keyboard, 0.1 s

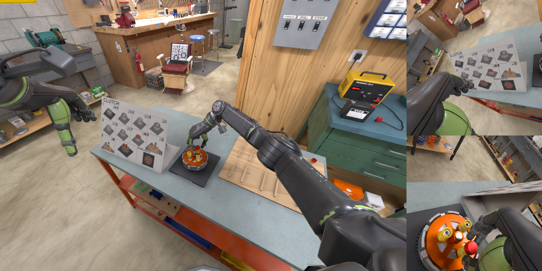R -24 542 513, 0 100 0, -99 0 -15, 24, tips 15 28 124, 24 66 125, 6 66 125, -10 40 62, -22 39 56. L -277 229 263, 1 100 0, 22 0 -97, 96, tips 15 12 123, 21 -106 124, 4 -106 125, -13 -107 122, -28 -104 102. Base. Camera 656, 0 67 74, 100 0 0

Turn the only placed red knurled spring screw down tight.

R> q1 x1 ring 0 0 1 little 0 0 1 L> a1
